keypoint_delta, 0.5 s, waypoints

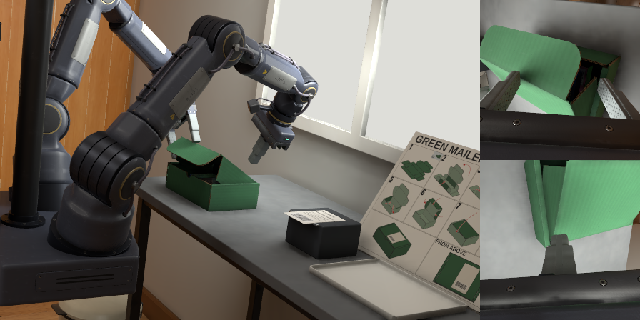R 87 392 1857, -34 89 30, -50 -44 74, 0. L -89 405 1959, 33 81 -49, -45 59 67, 100. Base. Camera 524, 3 21 98, 99 -13 0

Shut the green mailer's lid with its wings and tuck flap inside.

R459518585504507470499507478 L500501500502497498498503504 B500500500
